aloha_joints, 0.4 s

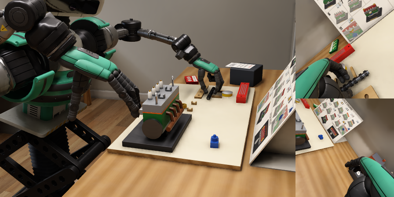R joints 128 93 -82 107 107 -83 -12, 459 -398 1027, 0 1 -100, 87 50 1, 96, tips 15 -12 123, 21 106 124, 4 106 125, -13 107 122, -28 104 102. L joints 115 89 -105 123 58 -52 46, 530 337 833, 9 0 -100, -100 0 -9, 22, tips 15 -28 124, 24 -65 125, 6 -65 125, -10 -40 66, -21 -39 60. Torso joints 143. Base. Camera 759 -907 1256, -35 87 -34, 93 36 -6
[2.000, 1.546, -1.829, 2.145, 1.017, -0.909, 0.799, 0.23, 0.015, -0.028, 0.124, 0.024, -0.065, 0.125, 0.006, -0.065, 0.125, -0.010, -0.040, 0.066, -0.021, -0.039, 0.060, 2.237, 1.630, -1.436, 1.873, 1.869, -1.450, -0.209, 1.00, 0.015, -0.012, 0.123, 0.021, 0.106, 0.124, 0.004, 0.106, 0.125, -0.013, 0.107, 0.122, -0.028, 0.104, 0.102, 0.143, 0.000, 0.000, 0.000]

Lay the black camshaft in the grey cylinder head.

[1.990, 1.543, -1.833, 2.142, 1.004, -0.898, 0.806, 0.20, 0.015, -0.031, 0.124, 0.024, -0.062, 0.125, 0.006, -0.062, 0.125, -0.010, -0.040, 0.067, -0.021, -0.039, 0.060, 2.237, 1.629, -1.436, 1.872, 1.869, -1.450, -0.208, 1.00, 0.015, -0.012, 0.123, 0.021, 0.106, 0.124, 0.004, 0.106, 0.125, -0.013, 0.107, 0.122, -0.028, 0.104, 0.102, 0.142, 0.000, 0.000, 0.000]
